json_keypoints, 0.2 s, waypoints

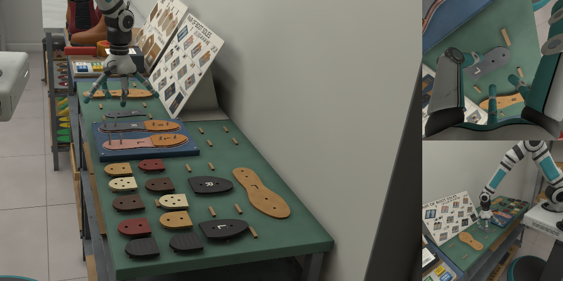R 418 312 58, 0 0 -100, -24 97 0, 68, tips 0 -42 146, 113 -37 129, 25 34 146, -24 33 146, -113 -37 129. Base. Camera 393 -1233 641, 19 89 -42, 98 -18 8
{"arm": {"points": [417.9, 312.0, 177.7, 428.6, 269.3, 57.8, 407.4, 354.2, 57.6], "thumb": [0.0, -41.9, 146.4], "index": [112.6, -36.7, 128.7], "middle": [24.6, 34.0, 146.3], "ring": [-24.4, 33.5, 146.0], "little": [-112.6, -36.7, 129.2]}, "base": [0.0, 0.0, 0.000]}

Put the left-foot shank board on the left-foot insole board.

{"arm": {"points": [417.2, 311.8, 169.7, 427.4, 268.8, 49.8, 407.0, 354.1, 49.6], "thumb": [0.0, -42.0, 146.4], "index": [112.6, -36.6, 128.6], "middle": [24.6, 34.2, 146.3], "ring": [-24.6, 33.5, 146.0], "little": [-112.0, -36.4, 129.6]}, "base": [0.0, -0.1, 0.000]}
